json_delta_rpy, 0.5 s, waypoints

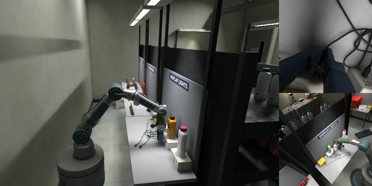R 483 -391 33, 5 5 -100, 66 75 7, 9. Base. Camera -543 -1043 776, 73 62 -29, 65 -76 2

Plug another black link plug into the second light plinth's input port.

{"arm": {"position": {"x": 2.4, "y": -1.7, "z": 0.3}, "rotation": {"roll": 0.1, "pitch": 0.1, "yaw": 0.0}, "grip": 0.22}}
